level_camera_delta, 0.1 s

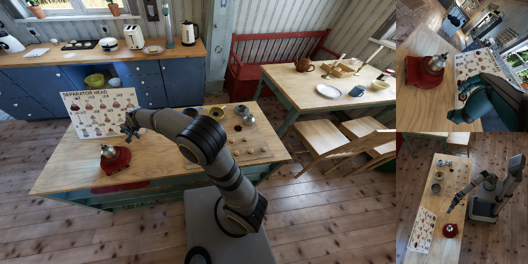R -323 532 397, 0 100 9, -89 -4 45, 45, tips 12 10 104, 20 68 106, 6 68 105. Base. Head -8 52. Camera 725, 0 79 62, 100 0 0

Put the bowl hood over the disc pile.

R569505524499512500501t500500500i500500500m500500500 B500500500
